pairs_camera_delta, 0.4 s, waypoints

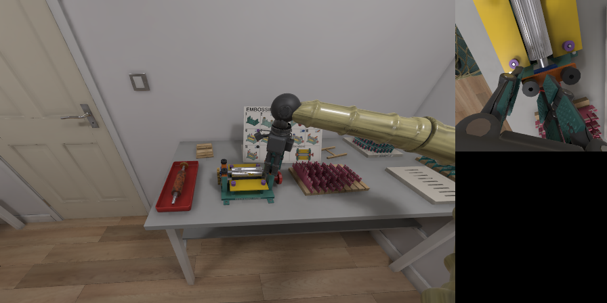R 177 60 593, 0 84 55, 53 -46 71, 34. Base. Camera 511, 0 -83 -55

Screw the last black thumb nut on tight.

position x=+0 y=+0 z=+0 rotation rx=+0.3 ry=-40.7 rz=-26.8 | base forward=+0 left=+0 turn_left=+0.0
